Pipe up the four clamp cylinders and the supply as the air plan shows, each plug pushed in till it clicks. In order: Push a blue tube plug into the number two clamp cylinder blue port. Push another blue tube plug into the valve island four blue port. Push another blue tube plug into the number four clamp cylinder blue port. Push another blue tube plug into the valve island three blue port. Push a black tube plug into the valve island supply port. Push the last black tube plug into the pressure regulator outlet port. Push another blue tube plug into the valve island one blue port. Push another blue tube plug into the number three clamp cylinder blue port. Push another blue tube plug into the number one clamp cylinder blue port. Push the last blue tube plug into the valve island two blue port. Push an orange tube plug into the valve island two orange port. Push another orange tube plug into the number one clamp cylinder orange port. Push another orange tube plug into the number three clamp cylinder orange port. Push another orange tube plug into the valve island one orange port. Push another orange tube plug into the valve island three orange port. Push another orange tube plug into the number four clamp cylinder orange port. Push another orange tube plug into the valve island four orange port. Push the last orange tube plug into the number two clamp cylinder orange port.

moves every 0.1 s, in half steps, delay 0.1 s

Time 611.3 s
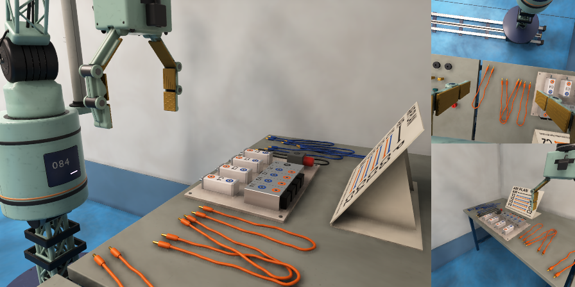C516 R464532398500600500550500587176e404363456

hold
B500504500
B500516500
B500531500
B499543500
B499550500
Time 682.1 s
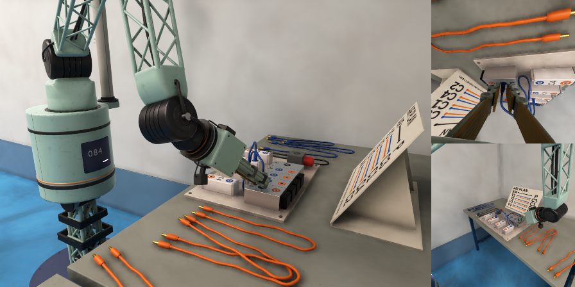C516 R529582440561558554433500575021e450423429

hold
hold
R492486492500502500500
R482468484498504498500
R465442473496506498500
R457424467496510498500
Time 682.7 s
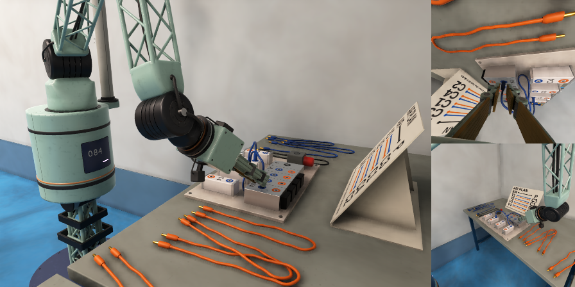C516 R526577437562559552435502576021e445416430

R458412477494512500500
R468410493492514502500
R493426530488518508500
R513444564484522512529
R524462586482522518500
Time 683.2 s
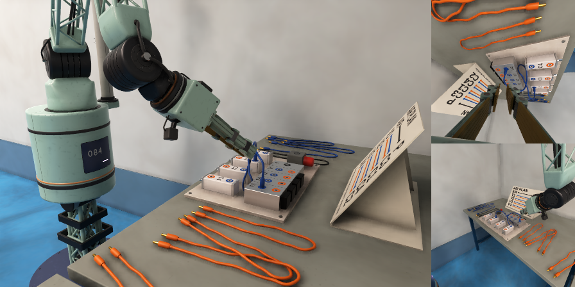C516 R518557435568562539446507584021e433396442

R524472588482520520500
R524482584482516520500
R524490582484514520500
R524494578484514518500
R523496576484512518500
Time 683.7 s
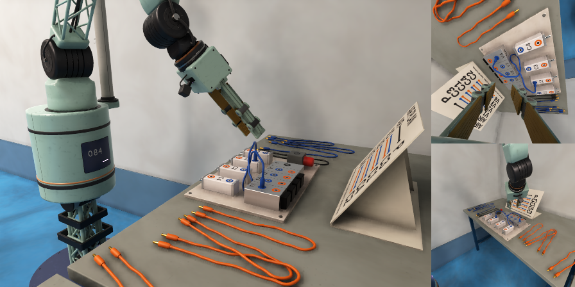C516 R525550457561577516460513591050e437376475

R522496578486510518500
R523496576488510518500
R524496578488512518500
R526498578488512518500
R526498580488512518500
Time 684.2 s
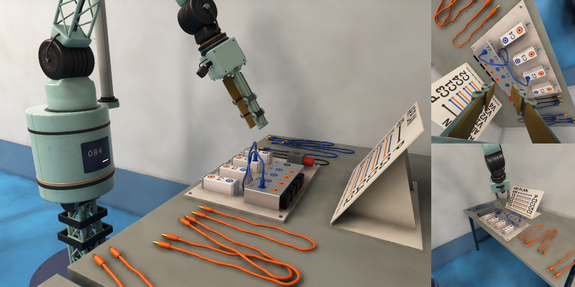C516 R531549478549587499468519593050e443369501

R526498578488514516500
R526500580488514516500
R526500582486514512500
R526502582486516510500
R530498583486518510500
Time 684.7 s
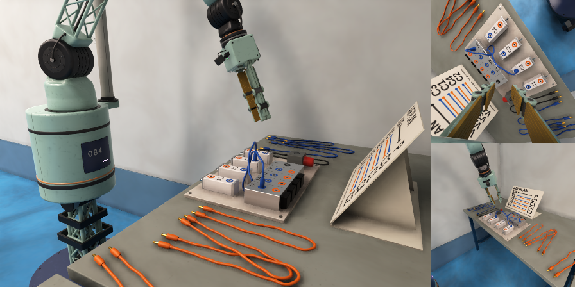C516 R537548500534593483477525594050e449368524

R530500589488522514500
R532500595490524514500
R532500597492528516500
R534500595496530516500
R534502591502532518500
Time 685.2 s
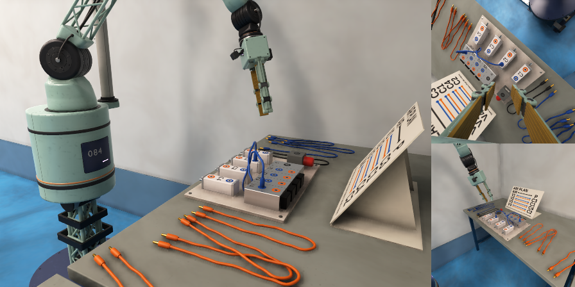C516 R545548524517593467495534594050e460375546

R532502583506532518500
R533502575510532518500
R531502569512530516500
R529502565516528518500
R529502563520528518500
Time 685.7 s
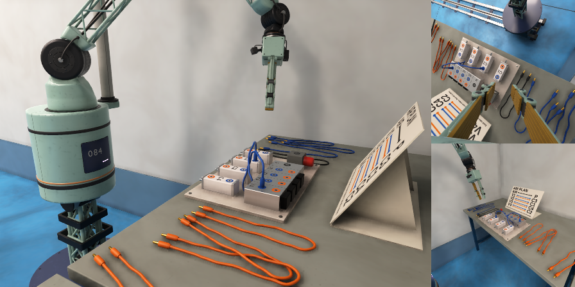C516 R554547547491595469518532593050e474388558

R531504557522528518500
R527502553522526520500
R527506551524524520500
R527514549526522521500
R525522546528520521500
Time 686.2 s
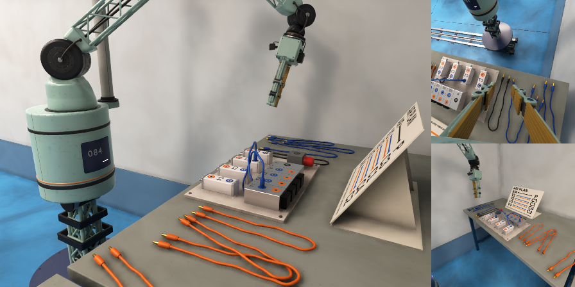C516 R560547564469595490536521591050e488403558

R527532543528520521500
R525540542528518523500
R525546542530516523500
R525552540530514523500
R523554540530514523500
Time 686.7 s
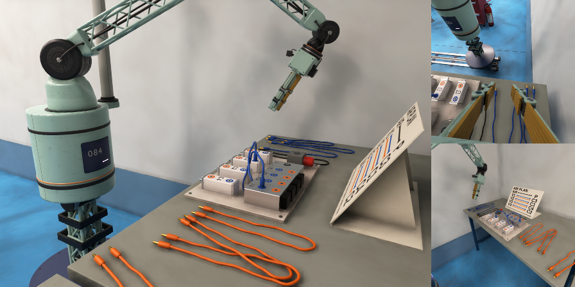C516 R566555578450585516547510588050e505426553

R523564538530512523500
R519572532530510521500
R514582522524508516500
R510582510514508510500
R506568502508506506500
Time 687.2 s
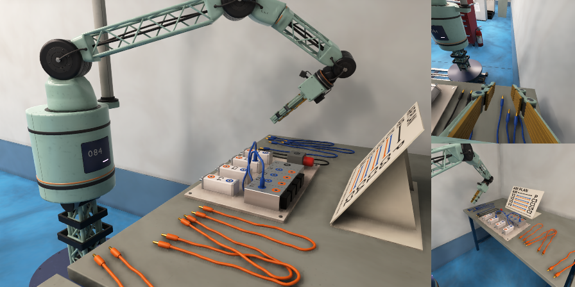C516 R571572588437568537552501586050e520460549

R502548496
R502528494502502500500
R502512496
hold
hold
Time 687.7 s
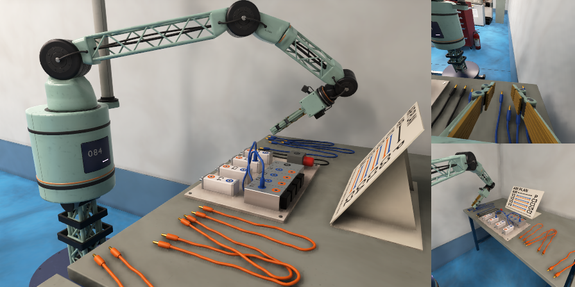C516 R572583588435564541553500585050e524472548

hold
hold
hold
R500520500502498502472
R500540500504496504500
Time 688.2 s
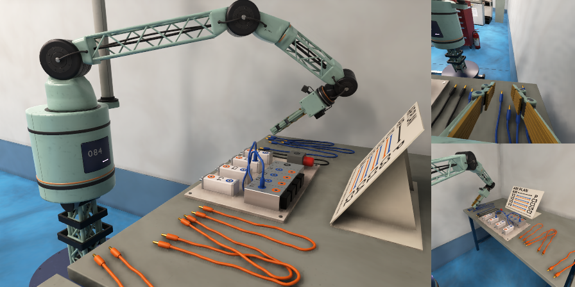C516 R572583588435564541554500584050e523471548

R500550500
R500542500
R500534500500500500500
R500526500
R500516500
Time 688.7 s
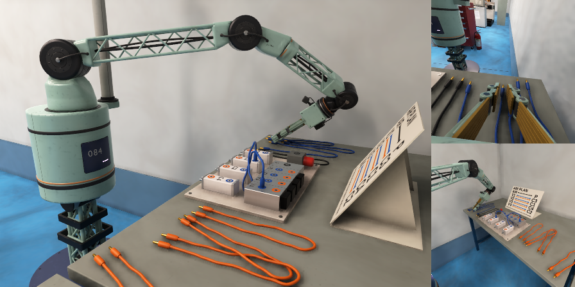C516 R572595588433562541552500586022e526485548

hold
R500504500
R500500500
hold
R500500500500500500478
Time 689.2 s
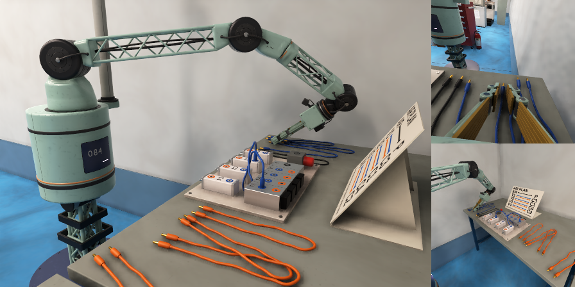C516 R572596588433562541552500586021e526485548

hold
hold
hold
hold
hold
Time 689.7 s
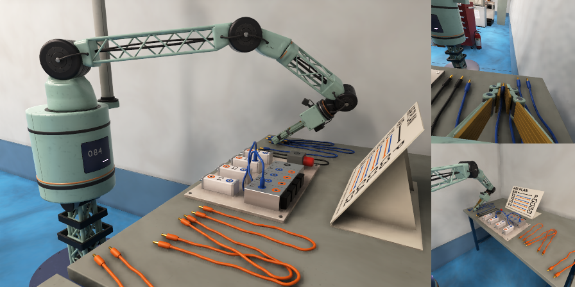C516 R572596588433562541552500586011e526485548

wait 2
R500480496
R500460490500502498500
R501442472500504498500
R503438452500506500500
R504450422500510502500
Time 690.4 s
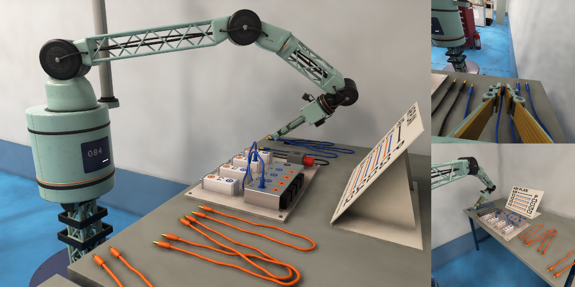C516 R572588586434562542553499585011e525478546

R506464402500514502500
R506476392500516502500
R504478390500516500500
R502480396498520492500
R498478402498526484500
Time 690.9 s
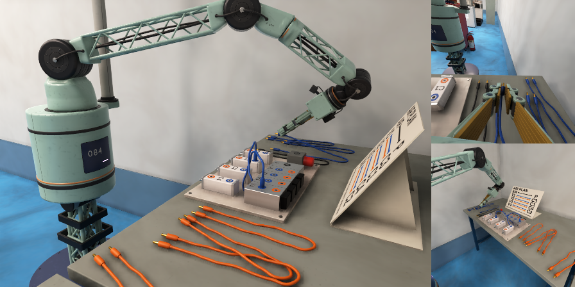C516 R573579560440562551564499577011e522467526

R490476418494528478500
R487476432489528474500
R479474448485526472500
R473472457483524474500
R467470463480524476500
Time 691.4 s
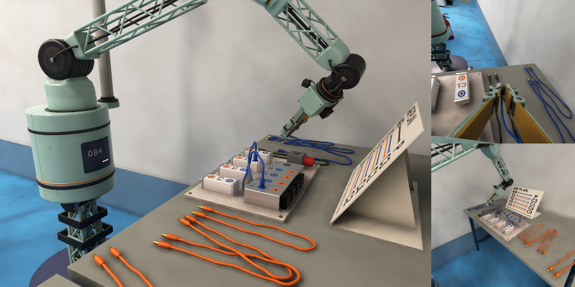C516 R570572539471573561582486556011e505430506

R463468465478522476500
R459466469476518476500
R457466473474518477500
R456466475472516479500
R454466475470514479500
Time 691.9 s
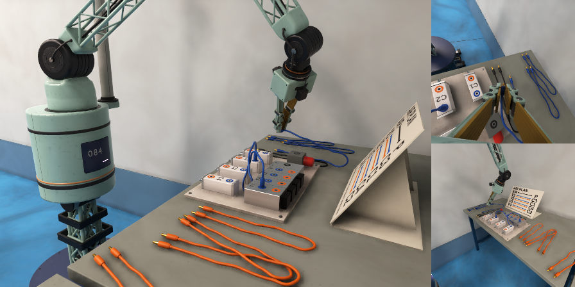C516 R559564530502587550587474542011e481398508

R456468475468512481500
R456468477468510481500
R458470479466508481500
R460472481466508483500
R460472481464508485500
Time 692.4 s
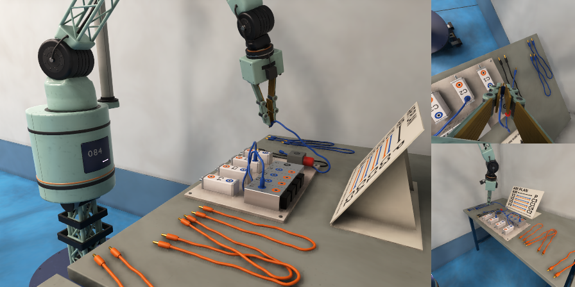C516 R548557523524593526585467540011e463379516

R460476481464506487500
R462482481462504487500
R462488477462502487500
R461498473462502487500
R459510467460502487500
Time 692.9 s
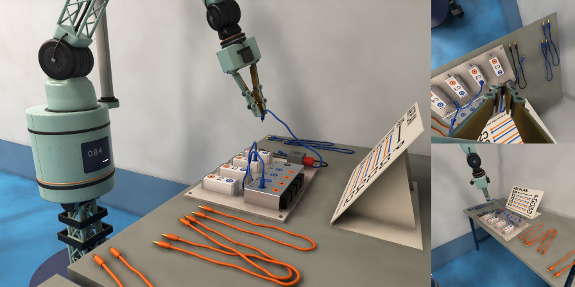C516 R536549516540591492582468548011e447367531

R461516463458502491500
R471518461458502493500
R471524451458504499500
R467528443458504501500
R463532429466508503500
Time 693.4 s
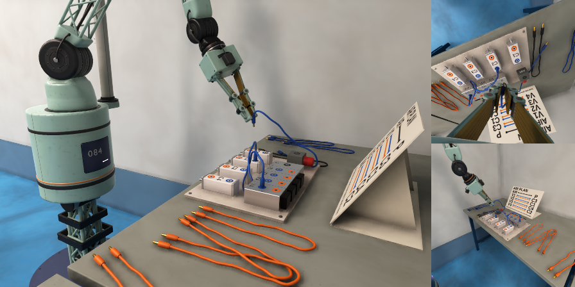C516 R528551506547581464580478556011e453370537

R458536415476514504500
R458536405486518506500
R456536403492520508500
R458538405496522508500
R462542407500522506500
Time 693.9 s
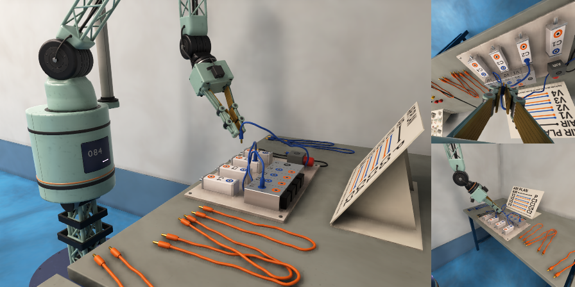C516 R516559483540574446586491551011e466379530

R470550419500518506500
R481558434500514506500
R493556460500510508500
R502544478500506510500
R504528492500502508500
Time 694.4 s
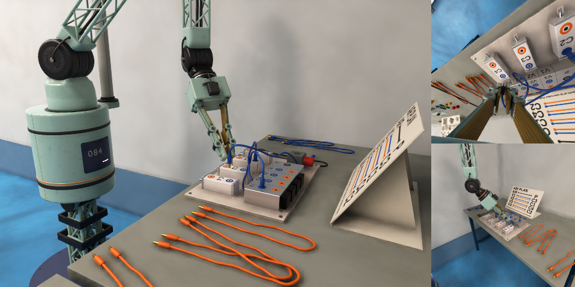C516 R508573462526577441593498538011e476391514

R504514498502500504500
R502504500502500502500
R502500500
hold
hold
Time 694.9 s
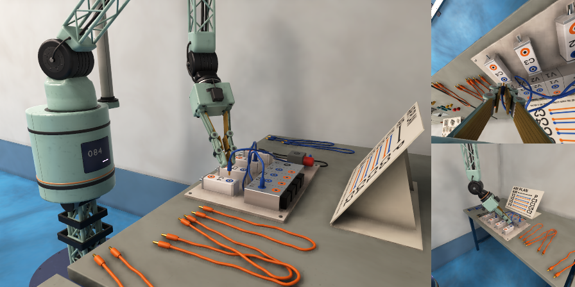C516 R509576462523578442593501537011e477392513

hold
hold
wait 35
R500510498
R502522494
R502528494
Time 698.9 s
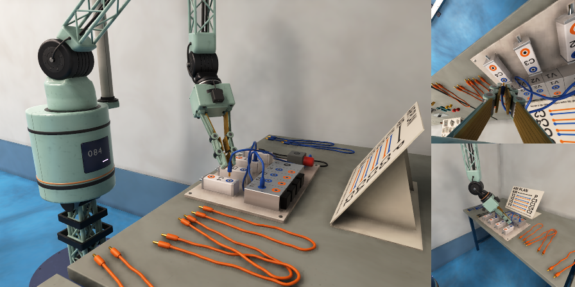C516 R509578461523578442593501537011e479394513

R500526498
R500516500
hold
hold
hold
R500504502514500504500
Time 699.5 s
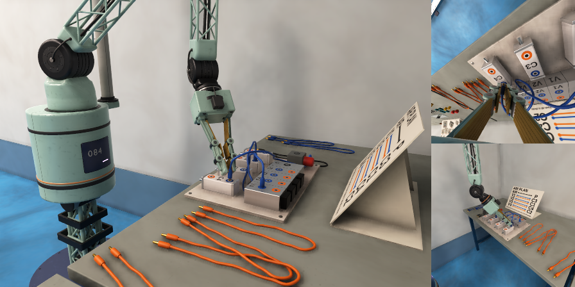C516 R509581461523578442593500537011e482397512

R498502502526500509500
R498500500534500513500
R500500500534500511500
R502504500522500504500
R502508500
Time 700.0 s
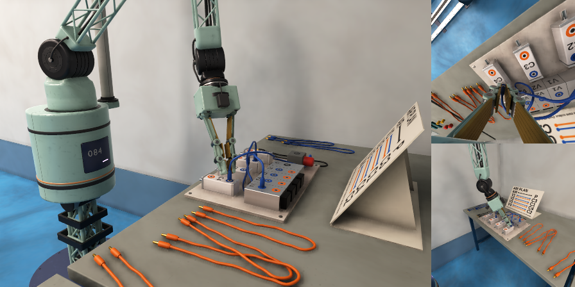C516 R509581461514591460593502536011e471389503

R500514500500498498500
R500520500
R500520500
hold
hold
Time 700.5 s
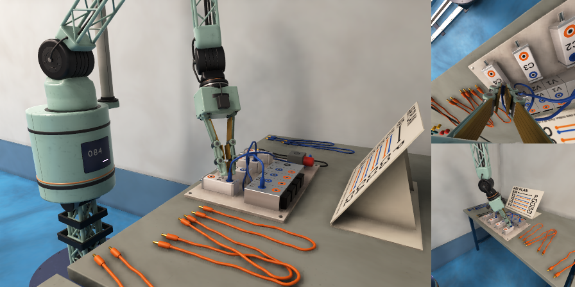C516 R509582461516590459593500537011e473391503

R500506498504500502514
R500498498504500502509
hold
R500496500
hold
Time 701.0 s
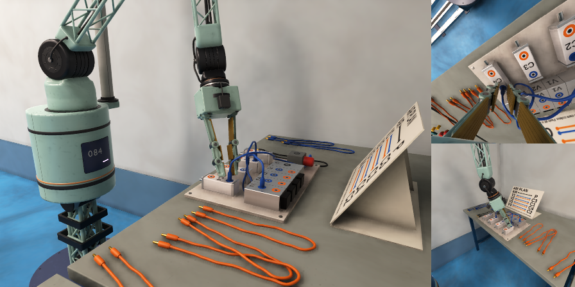C516 R509582461515591461593501537025e472390502

hold
hold
hold
R498482506500498498500
R494462512498498496500
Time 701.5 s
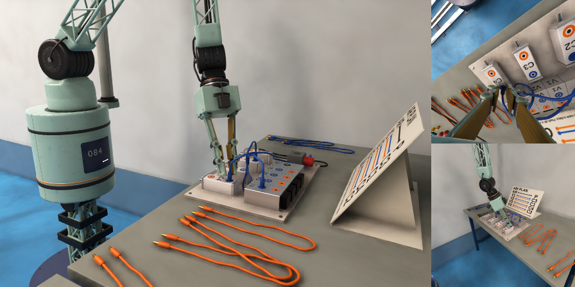C516 R509581461515591461593500537020e471389503

R488432520498498492500
R488414524498496492500
R489402528498496490500
R497406532502500488500
R521422538512504484500
